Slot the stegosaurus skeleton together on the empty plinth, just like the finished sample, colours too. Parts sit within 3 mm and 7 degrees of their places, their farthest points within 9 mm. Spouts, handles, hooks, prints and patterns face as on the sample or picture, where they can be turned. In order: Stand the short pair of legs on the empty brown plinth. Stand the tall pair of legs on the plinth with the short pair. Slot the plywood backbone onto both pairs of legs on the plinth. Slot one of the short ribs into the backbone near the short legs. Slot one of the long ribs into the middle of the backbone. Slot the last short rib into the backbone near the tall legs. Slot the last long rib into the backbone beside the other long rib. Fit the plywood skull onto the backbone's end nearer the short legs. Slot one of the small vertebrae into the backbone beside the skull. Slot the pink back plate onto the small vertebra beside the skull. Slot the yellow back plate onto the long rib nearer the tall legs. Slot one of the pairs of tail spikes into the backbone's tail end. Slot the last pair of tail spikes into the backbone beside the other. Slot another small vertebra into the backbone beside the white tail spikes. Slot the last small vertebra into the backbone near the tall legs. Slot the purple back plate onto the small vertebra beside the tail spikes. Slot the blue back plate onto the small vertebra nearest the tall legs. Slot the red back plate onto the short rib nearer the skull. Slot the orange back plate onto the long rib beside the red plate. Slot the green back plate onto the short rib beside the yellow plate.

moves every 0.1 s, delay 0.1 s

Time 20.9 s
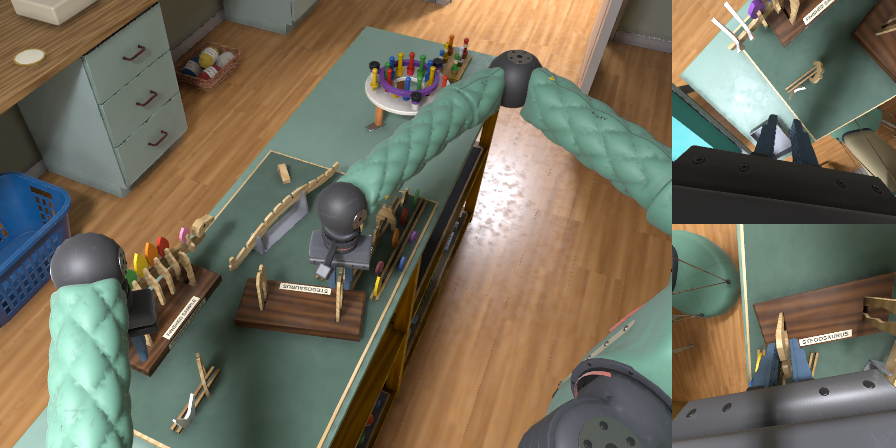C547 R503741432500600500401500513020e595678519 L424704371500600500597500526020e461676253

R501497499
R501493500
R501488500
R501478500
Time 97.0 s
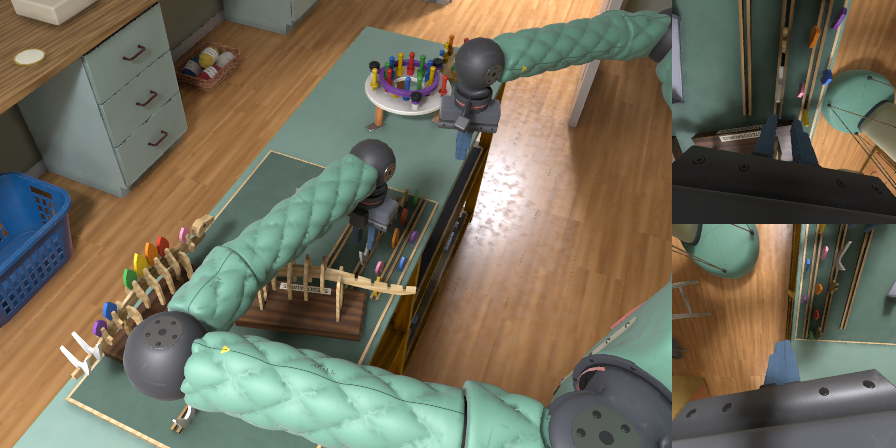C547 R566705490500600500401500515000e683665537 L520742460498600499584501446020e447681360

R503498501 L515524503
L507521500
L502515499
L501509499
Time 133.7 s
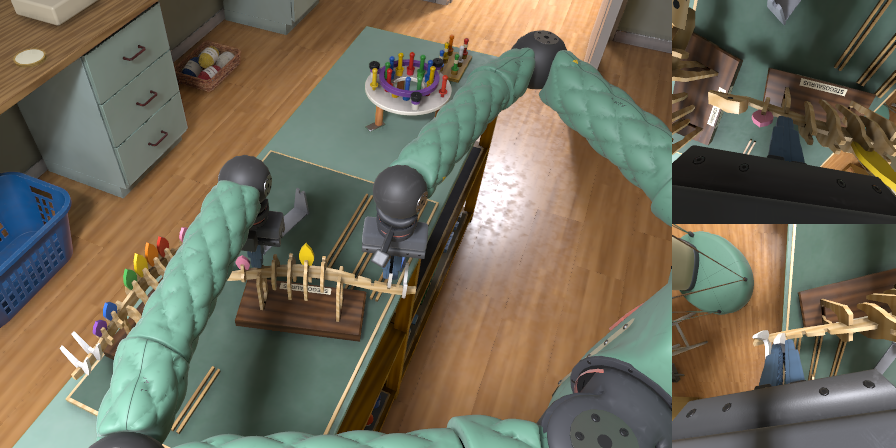C547 R527728429500600500401500515006e607671525 L462730438500600500599500486000e442677314

R501501500499500499500e499504500 L502505501
R501503500e499504500 L502506500
R501505500 L501504500
R501507500 L502503500
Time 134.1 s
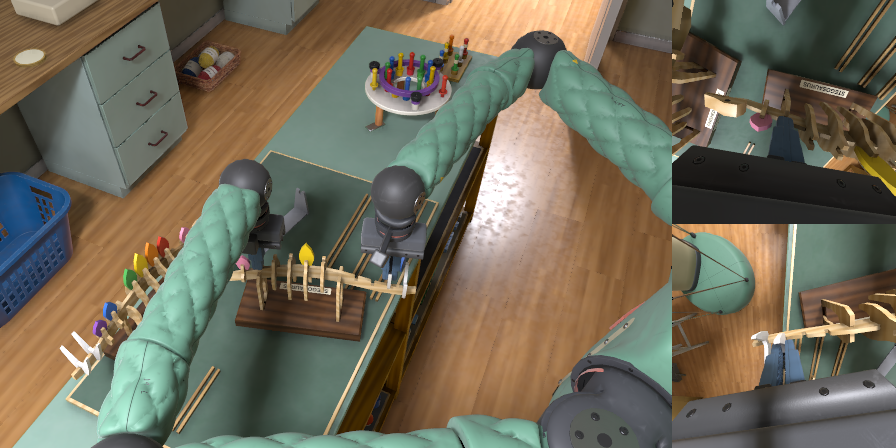C547 R526729429501600499401501515006e607672525 L463733438500600500599500486000e442678313

R501507500 L501502500
R501508500
R501510500
R501510500
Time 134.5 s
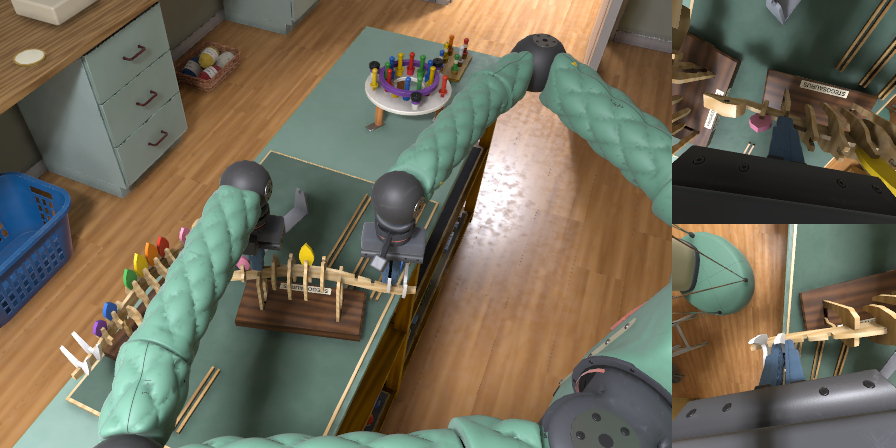C547 R526732429501600499401501515006e607674525 L463733438500600501599500486000e442678313

R502509500
R502511500
R501512500 L501503500
hold
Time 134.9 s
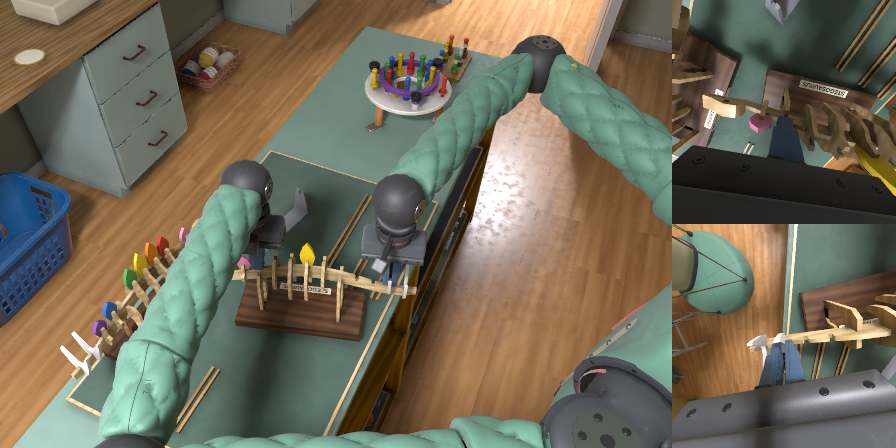C547 R527733429501600499401501515006e607674525 L463733438500600501599500486000e442678314

hold
hold
R501501500
R501500500500500500514
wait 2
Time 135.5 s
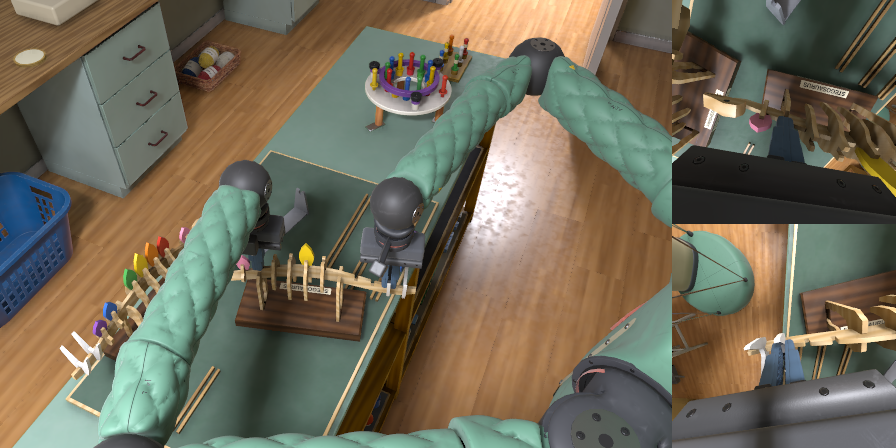C547 R526735429501600499401501515006e607675525 L463733438500600501599500486000e442679314

hold
R499500500
R499495500 L503498499
R499488500 L503495499
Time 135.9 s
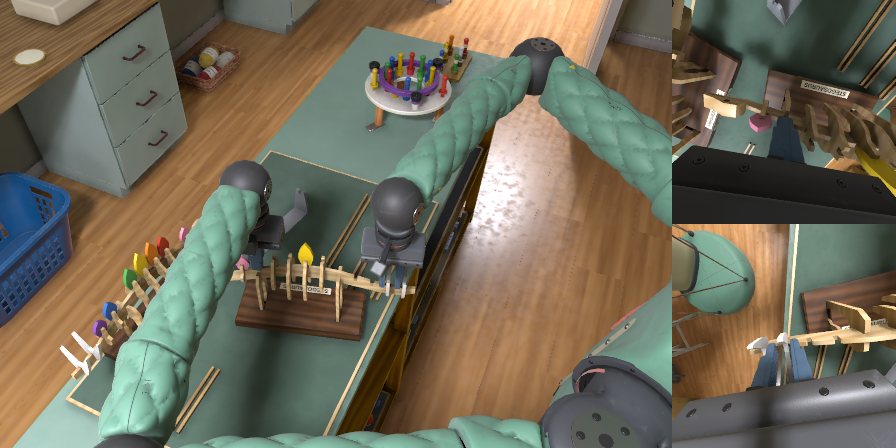C547 R527735429501600499401502515018e607675525 L462733438500600501599500486000e442678313

R501477500 L502492500
R503469500 L502490500
R504468505
R504474512500501500494
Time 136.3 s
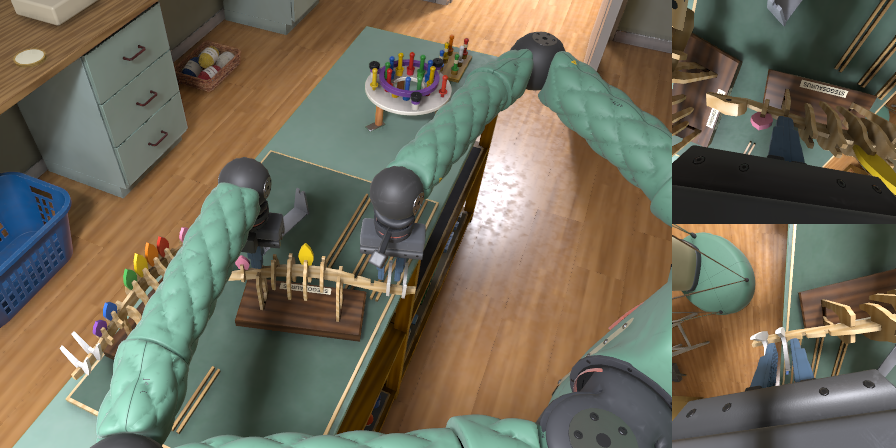C547 R526727429501600499401501515020e607671525 L462731438500600501599500486000e442678313

R506486523500503500500
R507495532500505500500e527500512
R509505541500505500500
R511512547500506501500
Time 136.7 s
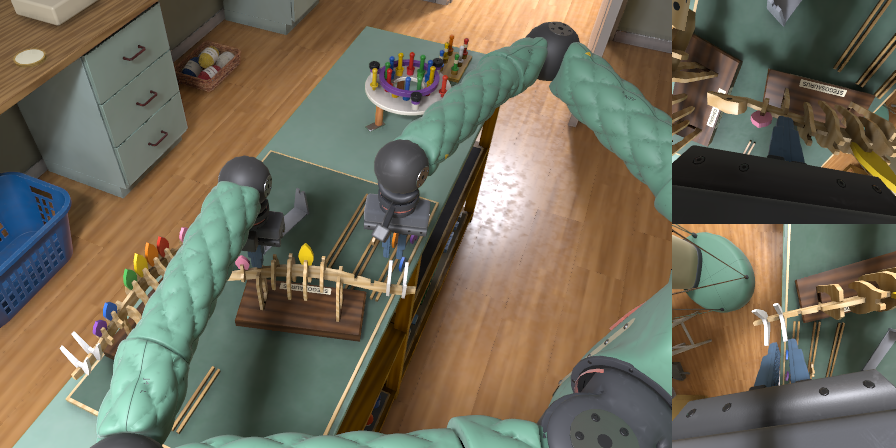C547 R528720437501600499402501518014e615668528 L463731438500600501599500486000e442678314

R512518550501506501500
R512520550501506500500
R511521551501506500500 L501498499
R511520551500506500500e536514509
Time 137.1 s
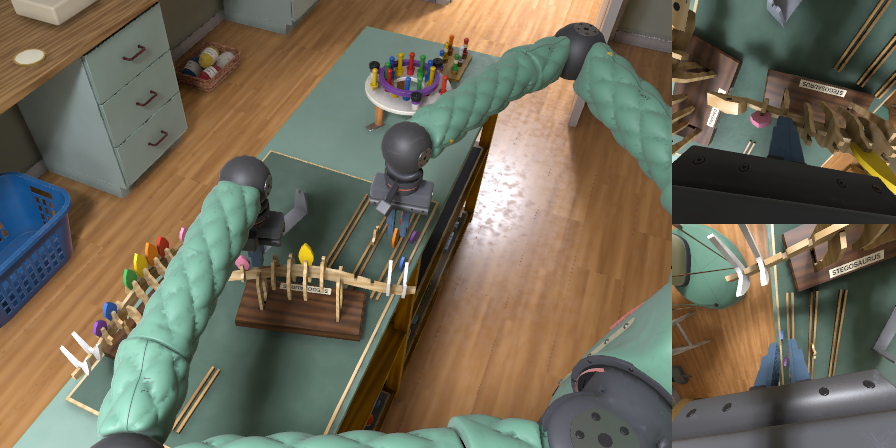C547 R533728460501600499404501527014e636674535 L463731438500600501599500486000e442678313

R511520550500506500500
R512521551501507500500
R511521550501507501500
R511520550501506500500
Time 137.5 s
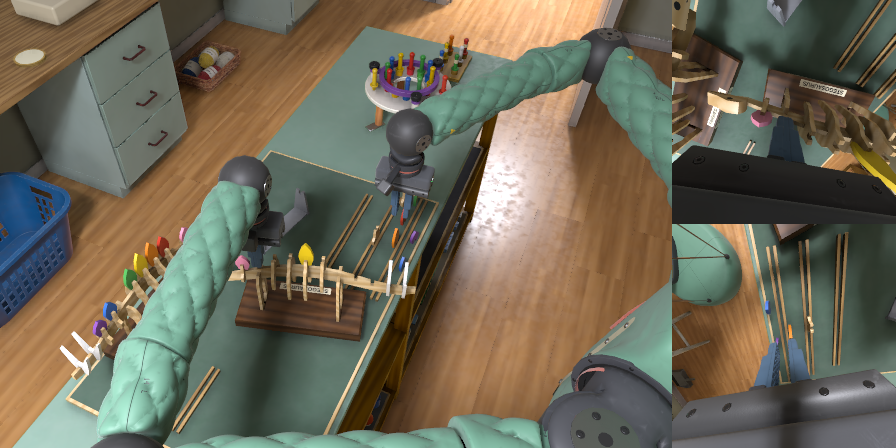C547 R537737481500600499407501536014e651679538 L463731438500600501599500486000e442678313

R512520551500506500500
R511519548500506500500e524511502
R510517543501505501500e519507501
R509515538501505500500
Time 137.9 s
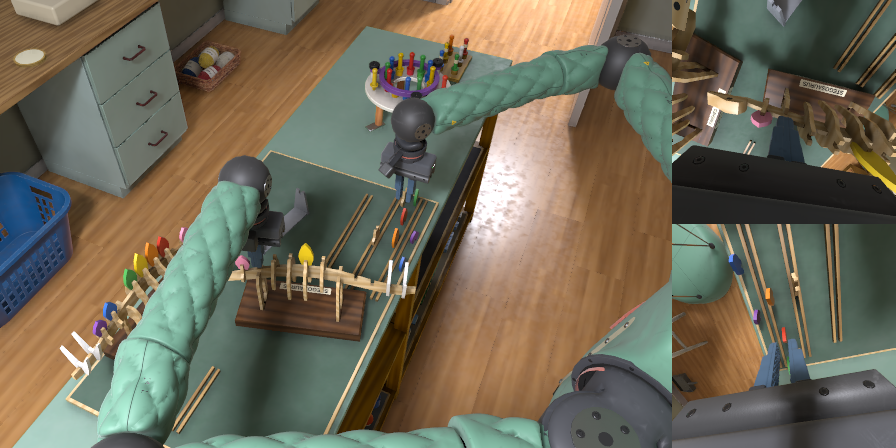C547 R540745499500600499410501543014e660682539 L463731438500600500599500486000e442678313

R507511529501504500500
R505509523501503500500
R504505515
R503503510500501500500
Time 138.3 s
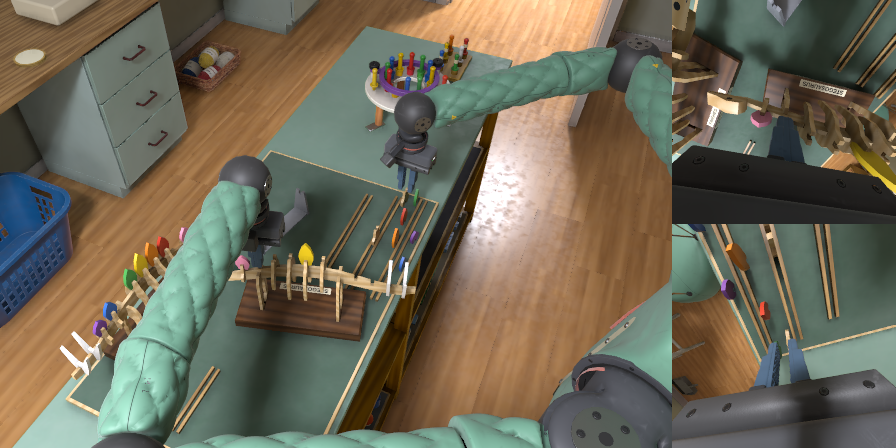C547 R543751514500600500413500549014e667684539 L463730438500600500599500486000e442678313

R502500504
hold
hold
hold
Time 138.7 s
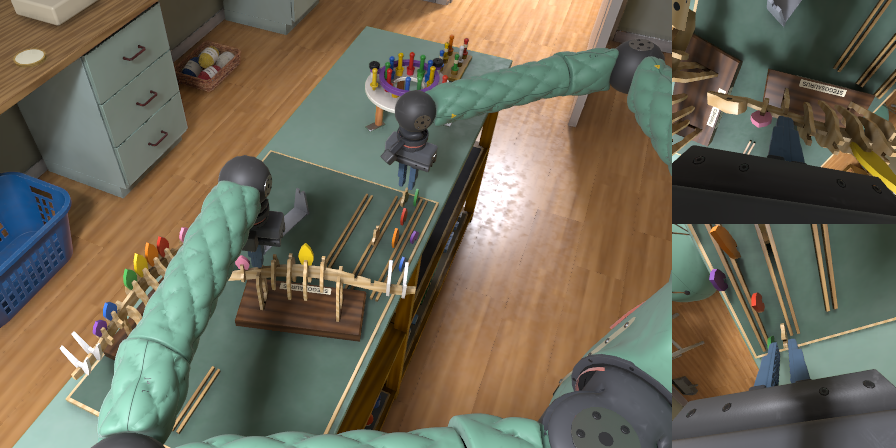C547 R543752515500600500413500549014e667685539 L463731438500600500599500486000e442678313

hold
hold
hold
L501499499
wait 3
R500503499
R500507499
R501513500500501501500
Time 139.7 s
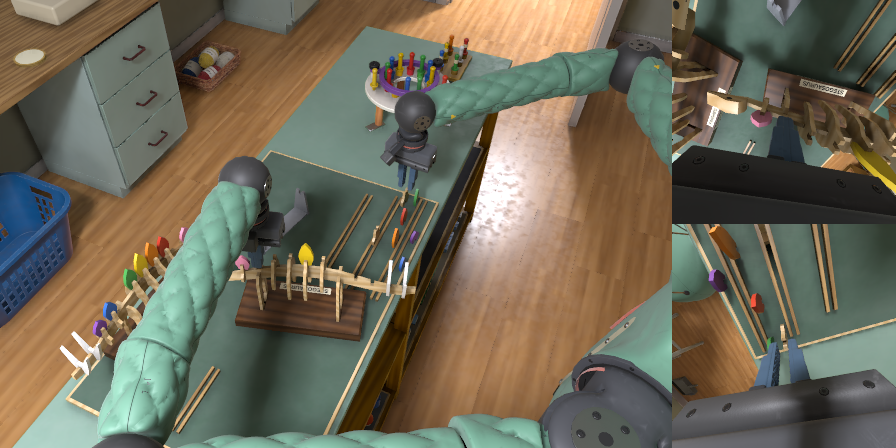C547 R543753515500600500413500549014e667685539 L463731438500600500599500486000e442678313

R501515500
R502512500
R501507500
R501502500
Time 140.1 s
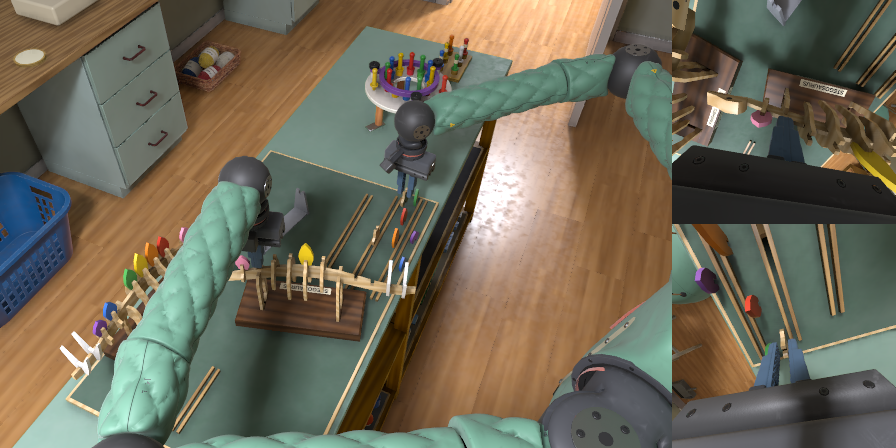C547 R543759515500600500413500550014e667688539 L463731438500600500599500486000e442678313

hold
R501499499500500500486
hold
hold
hold
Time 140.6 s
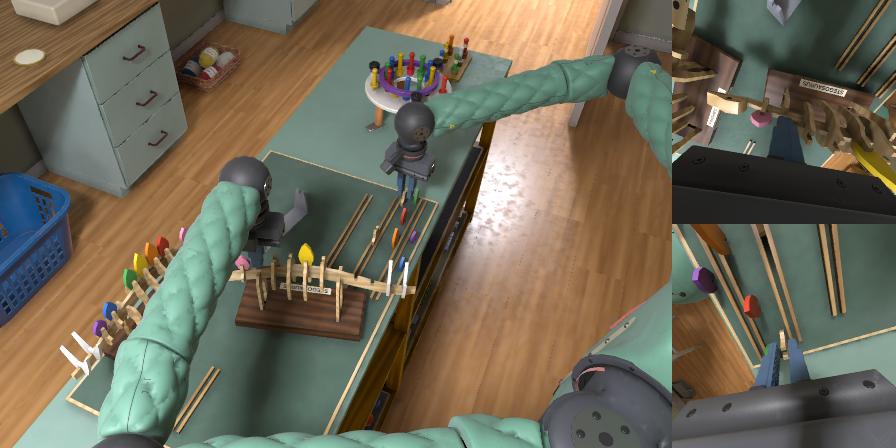C547 R543759515500600500413500550011e667688539 L463731438500600500599500486000e442678313

R501498500
R501494500
R501488499
R500479497
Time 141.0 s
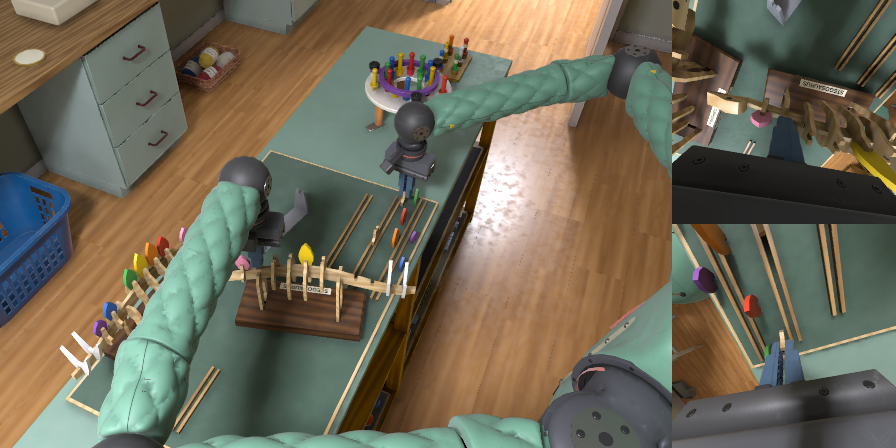C547 R543759515500600500413500550005e667688539 L463731438500600500599500486000e442678313

R499472493500499500500
R497470486500498500500e488488500
R494470477500497500500e484488500
R492472469500496500500e479489500 Le500501507
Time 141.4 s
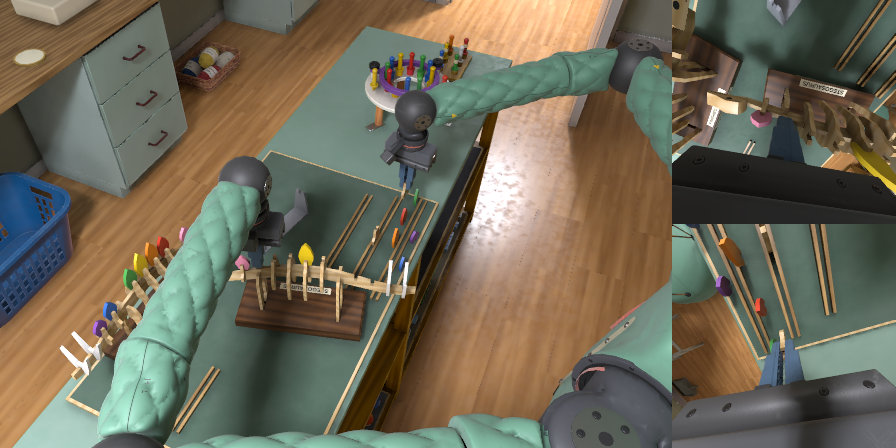C547 R542747511500600500412500548005e665682539 L463731438500600500599500486000e442677313

R490476463500495500500
R488479457500495500500
R486480453500494500500
R487483449499494500500
